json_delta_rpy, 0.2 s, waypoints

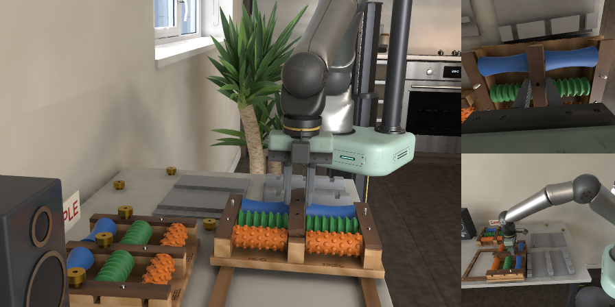R 630 241 92, -1 0 -100, -49 87 0, 26. Base. Camera 1411 676 409, -77 -58 -26, -61 80 2

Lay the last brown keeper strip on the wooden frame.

{"arm": {"position": {"x": -1.4, "y": -0.3, "z": -7.0}, "rotation": {"roll": 0.0, "pitch": 0.2, "yaw": 0.0}, "grip": 0.14}, "base": {"forward": 0.0, "left": 0.1, "turn_left": 0.0}}
